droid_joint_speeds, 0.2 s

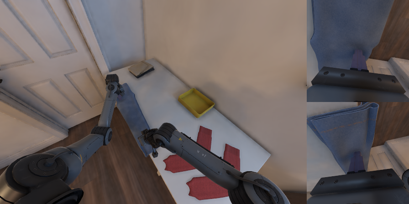R joints 77 -7 -98 88 -53 -14 103, 348 245 22, 1 48 -87, -96 24 12, 0. L joints 24 23 31 79 13 -109 23, 463 620 18, 2 5 -100, -95 30 0, 0. Torso joints 379. Base. Head 40 52. Camera 218 49 675, 47 40 -79, 64 -77 0

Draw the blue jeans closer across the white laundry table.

[0.00, -0.01, 0.00, -0.01, 0.00, 0.00, 0.00, 1.00, 0.00, 0.00, 0.00, 0.00, 0.00, 0.00, 0.00, 1.00, 0.000, 0.000, 0.000, 0.00, 0.00, 0.00]
